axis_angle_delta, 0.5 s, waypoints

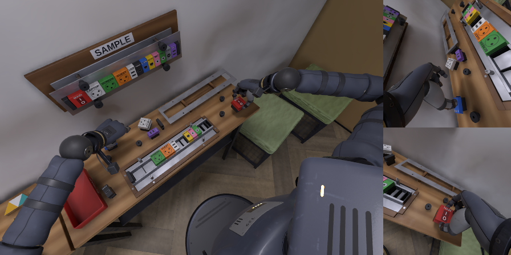R 466 -277 99, 0 18 -98, 100 4 0, 25, tips 14 18 124, 16 73 125, 7 44 67, -10 41 59, -21 40 54. L 581 218 99, 34 13 -93, -36 93 0, 44, tips 15 -6 124, 15 -87 125, 6 -44 74, -10 -40 66, -21 -39 59. Base. Camera 181 132 711, 41 -25 -88, -54 -84 -2

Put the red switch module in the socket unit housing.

right position: -0.5 14.2 0.8; rotation: 0.12 0.42 0.90 1.1; gripper: 1.0; thumb: 0.2 2.1 -0.4; index: 0.2 -2.1 -0.5; middle: 0.0 0.1 -0.5; ring: 0.0 0.2 -0.4; little: 0.0 0.1 -0.2
left position: 3.4 5.0 -2.2; rotation: 0.07 -0.28 -0.96 23.3; gripper: 4.4; thumb: 0.0 0.0 0.0; middle: 0.0 0.0 0.0; ring: 0.0 0.0 0.0; little: 0.0 0.0 0.0
base: 0.0 0.0 0.0
